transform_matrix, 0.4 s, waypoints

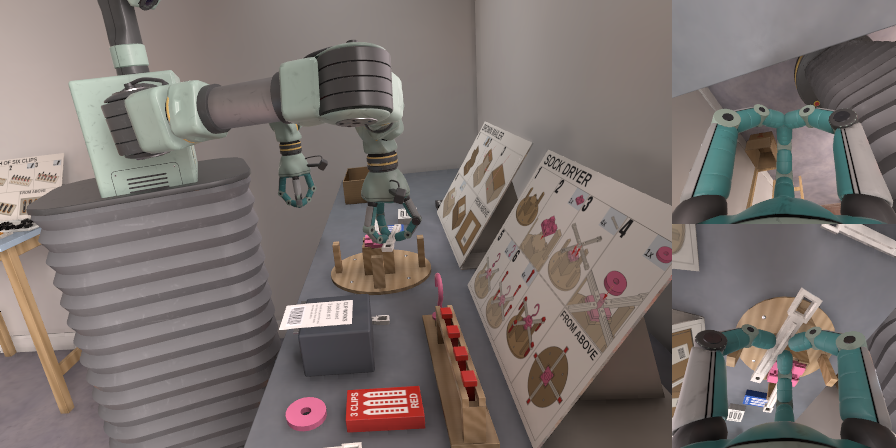R 452 -209 106, 0 0 -100, -82 57 0, 15, tips 0 -18 132, 12 7 132, -11 8 131. L 347 180 108, 0 0 -100, -16 -99 0, 0, tips 0 8 133, 7 -4 134, -7 -3 134. Base. Camera 138 -1005 431, 24 92 -31, 95 -29 -12
right matrix: -0.572 -0.820 0.001 0.452 -0.820 0.572 -0.003 -0.209 0.002 -0.003 -1.000 0.106; gripper: 0.015; thumb: 0.000 -0.018 0.132; index: 0.012 0.007 0.132; middle: -0.011 0.008 0.131
left matrix: 0.987 -0.158 0.001 0.347 -0.158 -0.987 -0.004 0.180 0.002 0.004 -1.000 0.108; gripper: 0.000; thumb: 0.000 0.008 0.133; index: 0.007 -0.004 0.134; middle: -0.007 -0.003 0.134
base: 0.000 0.000 0.000

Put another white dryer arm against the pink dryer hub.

right matrix: -0.395 -0.919 -0.006 0.420 -0.919 0.395 0.005 -0.191 -0.003 0.007 -1.000 0.092; gripper: 0.000; thumb: 0.000 -0.014 0.130; index: 0.010 0.003 0.130; middle: -0.011 0.003 0.130
left matrix: 0.987 -0.159 0.002 0.346 -0.159 -0.987 -0.004 0.180 0.002 0.004 -1.000 0.108; thumb: 0.000 0.005 0.131; index: 0.002 -0.001 0.130; middle: -0.002 -0.002 0.131
